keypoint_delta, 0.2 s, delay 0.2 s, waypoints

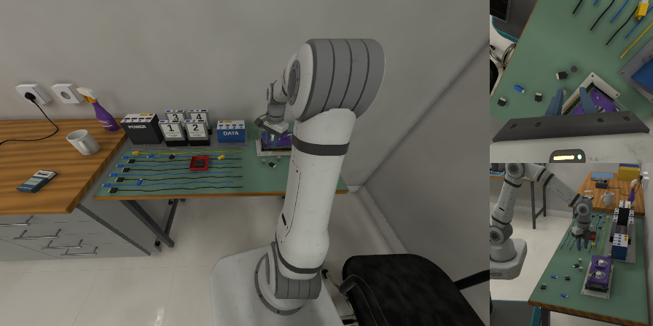R 118 470 570, 1 100 1, -70 0 72, 31. Camera 590, 0 72 69, 100 0 0

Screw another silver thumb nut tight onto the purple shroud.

R476572489514500539483501460
